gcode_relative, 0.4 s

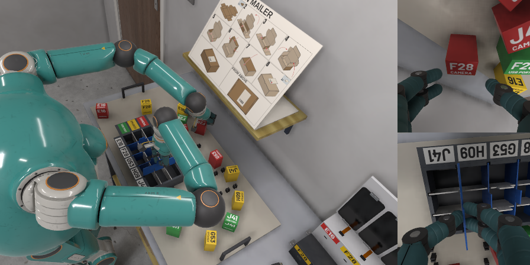R 354 -77 120, -4 8 -100, 4 100 8, 0, tips 0 -7 145, 12 7 146, -12 8 146. L 608 53 102, 41 35 -84, -65 76 0, 57, tips 0 38 145, 12 -36 146, -12 -37 147. Base. Camera 92 -623 990, 40 52 -76, 85 -51 10

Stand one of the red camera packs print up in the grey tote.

T1 G91 G1 X2.6 Y-0.2 Z-7.5
T2 G91 G1 X0.0 Y0.0 Z0.0 A0.0 B0.0 C0.0 S57.4
